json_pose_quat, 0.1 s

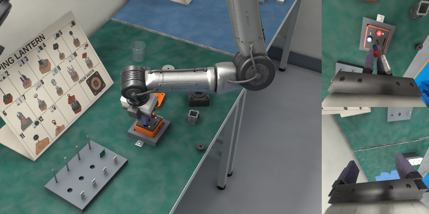R 576 -150 359, 0 0 -100, 0 100 0, 94. L 221 96 106, -25 -1 -97, -6 100 1, 13. Base. Camera 1008 584 1046, -63 -34 -70, -47 88 -1
{"right": {"position": [0.576, -0.150, 0.359], "rotation": [0.000, 0.000, 1.000, 0.000], "gripper": 0.094}, "left": {"position": [0.221, 0.096, 0.106], "rotation": [0.129, 0.030, -0.991, 0.001], "gripper": 0.013}, "base": [0.000, 0.000, 0.000]}

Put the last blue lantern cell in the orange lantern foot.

{"left": {"position": [0.221, 0.096, 0.103], "rotation": [0.128, 0.029, -0.991, 0.001], "gripper": 0.009}}
